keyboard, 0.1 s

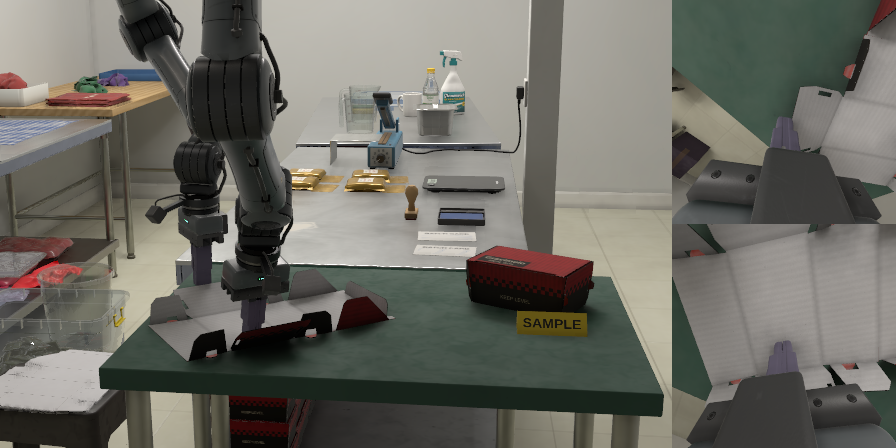R -140 535 1453, -11 97 21, 87 0 49, 0. L -242 506 1642, -1 100 4, 49 4 -87, 0. Base. Camera 551, 0 24 97, 100 1 0

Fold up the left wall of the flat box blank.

R> z5 L> d5 r9 s10
